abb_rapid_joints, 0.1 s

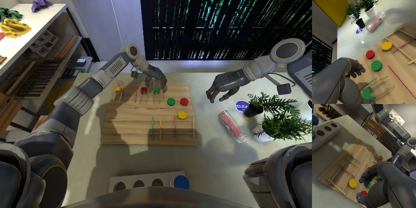R joints 74 83 -80 97 118 -86 -65, 396 -260 250, 0 1 -100, 1 100 1, 23, tips 15 28 125, 24 66 126, 6 66 125, -10 40 66, -21 39 60. L joints 13 66 -63 52 88 -75 -62, 568 2 134, -2 -1 -100, 0 100 -1, 70, tips 15 -4 124, 21 -89 126, 4 -89 125, -13 -89 121, -27 -91 109. Torso joints 572. Base. Head 0 57. Camera 104 -2 669, 54 0 -84, 0 -100 0
T_ROB_R: MoveAbsJ [74.4,82.5,-80.0,97.4,117.9,-85.5,-65.5], vmax, fine, tool0;
T_ROB_R: g_MoveTo 23.1;
T_ROB_R: Set_thumb [14.8,27.6,124.5];
T_ROB_R: Set_index [23.7,65.5,125.6];
T_ROB_R: Set_middle [6.2,65.9,125.1];
T_ROB_R: Set_ring [-10.1,39.8,65.7];
T_ROB_R: Set_little [-21.5,39.3,59.6];
T_ROB_L: MoveAbsJ [13.4,65.6,-63.5,52.1,87.8,-75.3,-61.6], vmax, fine, tool0;
T_ROB_L: g_MoveTo 69.9;
T_ROB_L: Set_thumb [15.0,-4.2,124.1];
T_ROB_L: Set_index [20.7,-89.3,125.5];
T_ROB_L: Set_middle [3.8,-89.0,125.4];
T_ROB_L: Set_ring [-12.9,-89.3,121.5];
T_ROB_L: Set_little [-27.5,-91.2,108.5];
Set_torso [571.7];
Set_base [0.0,0.0,0.0];
Set_head [0.0,57.3];

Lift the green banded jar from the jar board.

T_ROB_R: MoveAbsJ [74.4,82.6,-79.9,97.5,117.9,-85.5,-65.4], vmax, fine, tool0;
T_ROB_R: g_MoveTo 7.7;
T_ROB_R: Set_thumb [15.8,36.2,122.5];
T_ROB_R: Set_index [23.1,60.8,124.1];
T_ROB_R: Set_middle [6.2,61.7,123.5];
T_ROB_R: Set_ring [-10.1,40.8,64.6];
T_ROB_R: Set_little [-21.4,39.3,58.6];
T_ROB_L: MoveAbsJ [10.1,62.9,-62.7,45.3,86.9,-71.4,-67.4], vmax, fine, tool0;
T_ROB_L: Set_thumb [15.2,-3.7,124.2];
T_ROB_L: Set_index [20.6,-88.8,125.5];
T_ROB_L: Set_middle [3.8,-89.2,125.4];
T_ROB_L: Set_ring [-12.9,-89.5,121.5];
T_ROB_L: Set_little [-27.5,-92.1,108.7];
Set_head [0.0,57.1];
